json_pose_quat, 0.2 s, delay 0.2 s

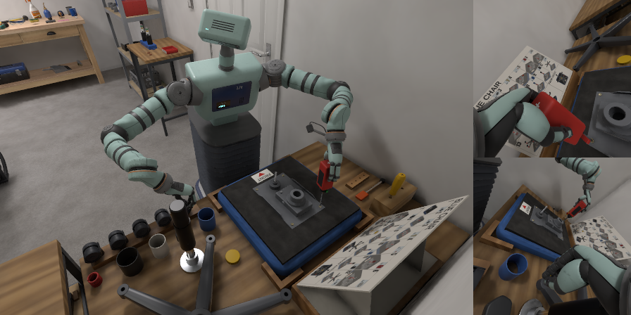R 535 -335 191, 0 0 -100, 34 94 0, 0, tips 10 36 103, 18 41 105, 3 42 105. L 659 134 244, 1 -5 -100, -92 38 -3, 34, tips 20 -14 104, 16 -62 105, 3 -59 105. Base. Camera 1110 -380 839, -72 29 -64, 40 92 -3
{"right": {"position": [0.535, -0.335, 0.191], "rotation": [0.002, 0.172, 0.985, 0.001], "gripper": 0.000, "thumb": [0.010, 0.036, 0.103], "index": [0.018, 0.041, 0.105], "middle": [0.003, 0.042, 0.105]}, "left": {"position": [0.659, 0.134, 0.244], "rotation": [0.011, 0.557, -0.830, 0.026], "gripper": 0.034, "thumb": [0.020, -0.014, 0.104], "index": [0.016, -0.062, 0.105], "middle": [0.003, -0.059, 0.105]}, "base": [0.000, 0.000, 0.000]}

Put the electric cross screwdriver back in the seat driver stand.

{"right": {"position": [0.537, -0.335, 0.190], "rotation": [0.001, 0.171, 0.985, 0.000], "thumb": [0.009, 0.037, 0.102], "index": [0.018, 0.039, 0.105], "middle": [0.003, 0.042, 0.104]}, "left": {"position": [0.660, 0.133, 0.244], "rotation": [0.011, 0.652, -0.758, 0.024], "gripper": 0.020, "thumb": [0.004, -0.051, 0.090], "index": [0.017, -0.038, 0.097], "middle": [0.005, -0.052, 0.104]}}
